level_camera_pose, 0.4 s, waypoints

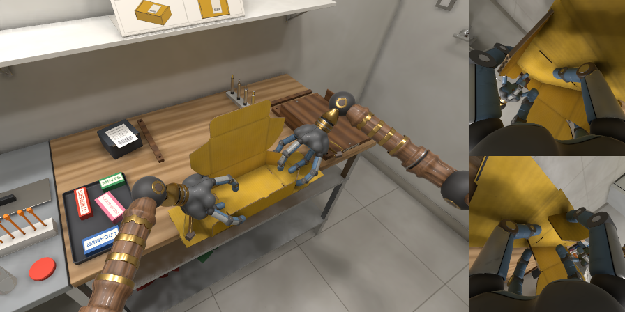R 214 722 646, -54 77 -34, -65 -64 -40, 52, tips 0 -29 177, 65 0 183, 0 43 179, -65 0 182. L -5 717 508, 66 63 40, -54 77 -33, 54, tips 0 31 177, 86 1 179, 0 -42 179, -93 -3 178. Base. Camera 1607, 2 72 70, 100 -3 0
R553681412446577466435436460052t500500500i500500500m500500500r500500500 L499679377566563540446577467054t500500500i500500500m500500500r500500500 B500500500

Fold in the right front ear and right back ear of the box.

R553682411445576466435436460062t500488505i490501500r509502500 L499680377566563540446578467065t500511504i491501501r507500501
